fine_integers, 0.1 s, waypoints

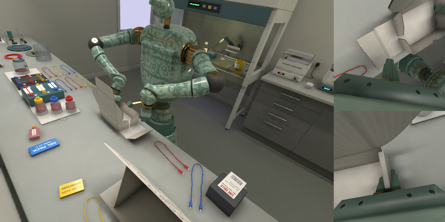R 435 -97 24, 46 -2 -89, -3 -100 1, 9. L 400 214 118, -11 -29 -95, -64 -71 29, 0. Base. Camera 934 787 705, -66 -51 -55, -68 72 13
43527,-9660,2406,30408,-369,7390,933,39959,21420,11755,26471,-9925,-50,0,0,0,0

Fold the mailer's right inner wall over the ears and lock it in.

43386,-9770,1819,30441,-381,7410,785,42982,26976,8755,26606,-3563,-155,13,11,-46,0
